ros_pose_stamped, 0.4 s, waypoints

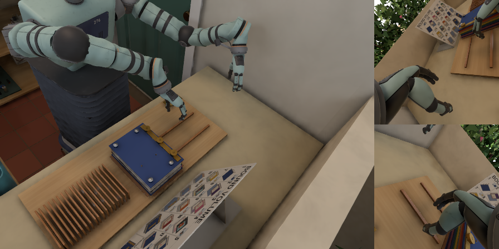R 555 2 93, 0 0 -100, 100 5 0, 47, tips 13 11 105, 20 70 105, 5 71 105. L 667 228 168, 0 0 -100, -73 68 0, 60, tips 13 -3 104, 18 -76 105, 4 -76 105. Base. Camera 913 -549 858, -30 55 -78, 81 58 10
right_pose: {position: {x: 0.5545, y: 0.0021, z: 0.0928}, orientation: {x: 0.689, y: 0.724, z: 0.002, w: 0.001}}
right_gripper: {position: 0.0471}
right_thumb: {thumb_x: 0.0132, thumb_y: 0.0107, thumb_z: 0.1046}
right_index: {index_x: 0.0199, index_y: 0.0700, index_z: 0.1054}
right_middle: {middle_x: 0.0053, middle_y: 0.0708, middle_z: 0.1052}
left_pose: {position: {x: 0.6673, y: 0.2282, z: 0.1675}, orientation: {x: 0.398, y: -0.917, z: 0.001, w: 0.000}}
left_gripper: {position: 0.0600}
left_thumb: {thumb_x: 0.0130, thumb_y: -0.0032, thumb_z: 0.1042}
left_index: {index_x: 0.0178, index_y: -0.0756, index_z: 0.1053}
left_middle: {middle_x: 0.0035, middle_y: -0.0759, middle_z: 0.1054}
base: {forward: 0.0000, left: 0.0000, turn_left: 0.000}

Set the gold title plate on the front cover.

right_pose: {position: {x: 0.4786, y: 0.0959, z: 0.0634}, orientation: {x: 0.750, y: 0.662, z: 0.003, w: -0.001}}
right_gripper: {position: 0.0497}
right_thumb: {thumb_x: 0.0127, thumb_y: 0.0085, thumb_z: 0.1045}
right_index: {index_x: 0.0199, index_y: 0.0695, index_z: 0.1053}
right_middle: {middle_x: 0.0053, middle_y: 0.0704, middle_z: 0.1052}
left_pose: {position: {x: 0.6670, y: 0.2292, z: 0.1674}, orientation: {x: 0.398, y: -0.917, z: 0.001, w: 0.000}}
left_gripper: {position: 0.0596}
left_thumb: {thumb_x: 0.0132, thumb_y: -0.0038, thumb_z: 0.1042}
left_index: {index_x: 0.0177, index_y: -0.0759, index_z: 0.1052}
left_middle: {middle_x: 0.0036, middle_y: -0.0760, middle_z: 0.1054}
base: {forward: 0.0000, left: -0.0001, turn_left: 0.000}
